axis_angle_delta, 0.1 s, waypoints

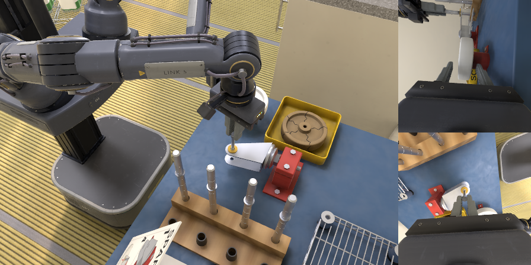R 643 -103 163, 0 0 -100, -97 25 0, 12. L 556 104 68, 86 -51 0, 0 0 -100, 56. Base. Camera 803 -538 778, -30 52 -80, 89 46 -3

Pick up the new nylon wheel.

right position: 0.0 0.0 0.0; rotation: 0.83 -0.01 -0.56 0.5; gripper: 0.0
left position: 0.7 -0.4 -0.1; rotation: 0.18 0.91 -0.36 0.3
base: 0.0 0.0 0.0
